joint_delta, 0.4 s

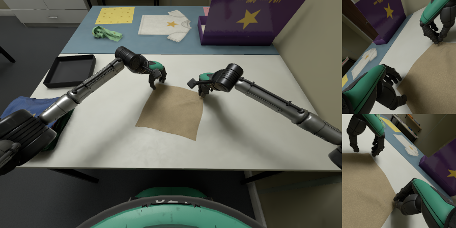R joints 46 43 -58 104 28 -64 47, 538 -136 812, 3 0 -100, 99 15 3, 0, tips 14 43 123, 22 52 126, 4 50 125, -12 51 121, -28 53 109. L joints 53 26 -54 80 48 -56 4, 596 59 815, 2 -2 -100, -81 59 -3, 40, tips 15 -19 124, 21 -74 126, 4 -74 125, -13 -75 122, -27 -77 109. Torso joints 259. Base. Head 0 51. Camera 121 0 1298, 54 0 -84, 0 -100 0

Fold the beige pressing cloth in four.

Rt500501499i500497499m499499500r500500500l500500500 L504505486497505512505500t500500500i501500500m500501500r500500500l500500500 B500500500 E500500
